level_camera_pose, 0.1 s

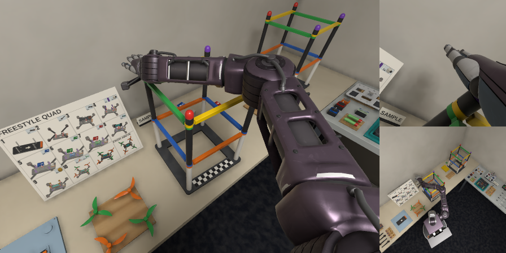R -172 363 557, -18 91 37, -43 -41 81, 24, tips 47 87 62, 22 120 81, 4 129 86, -15 121 82, -33 103 72. Base. Head -23 47. Camera 1481, 0 73 68, 100 0 0
R457591389482591537457459581024t500500500i500500500m500500500r500500500l500500500 B500500500 E500500

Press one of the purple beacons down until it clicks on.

R457590389481591538458458580024t500500501i500500501m500499501r500499501 E500501
